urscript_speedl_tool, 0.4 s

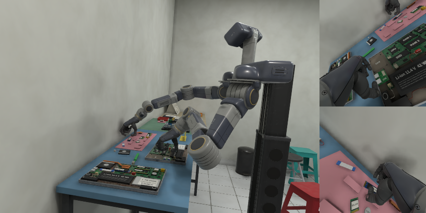R -183 370 1401, -1 100 0, -100 -1 2, 17, tips 17 24 107, 17 69 108, 6 43 74, -10 40 66, -22 39 60. L 61 353 1070, 5 99 9, 98 -3 -21, 23, tips 16 -20 107, 16 -73 108, 7 -44 74, -10 -40 66, -21 -39 59. Base. Camera 404, 1 11 99, 100 -7 0

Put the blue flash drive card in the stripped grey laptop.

speedl(in_tool([0.001, -0.005, 0.073, 0.01, -0.02, 0.02]), a=5) # right
rq_move(210) # right
set_thumb([0.000, 0.000, 0.000]) # right
set_index([0.000, 0.000, 0.000]) # right
set_middle([0.000, 0.000, 0.000]) # right
set_ring([0.000, 0.000, 0.000]) # right
set_little([0.000, 0.000, 0.000]) # right
speedl(in_tool([0.000, 0.000, 0.000, 0.00, 0.00, 0.00]), a=5) # left
rq_move(194) # left
set_thumb([0.000, 0.000, 0.000]) # left
set_index([0.000, 0.000, 0.000]) # left
set_middle([0.000, 0.000, 0.000]) # left
set_ring([0.000, 0.000, 0.000]) # left
set_little([0.000, 0.000, 0.000]) # left
set_base([0.000, 0.000, 0.000])
